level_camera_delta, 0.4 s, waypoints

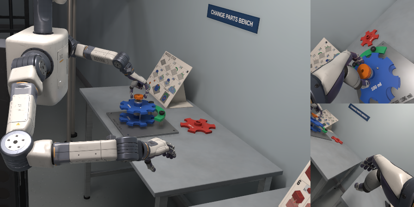R 71 674 1219, 33 86 38, 56 -50 65, 56, tips 15 11 125, 21 82 126, 4 82 125, -12 83 122, -27 85 109. L -29 718 2005, 0 100 2, -94 1 -33, 60, tips 15 -9 125, 23 -84 126, 6 -85 125, -10 -42 59, -22 -40 53. Base. Camera 887, 3 35 94, 100 -8 0

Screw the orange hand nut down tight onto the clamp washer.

R500500500t500500500i500500500r500500500l500500499 L496500477498500500501t500500500i500499500m500500500r500501505l500500504 B500500500
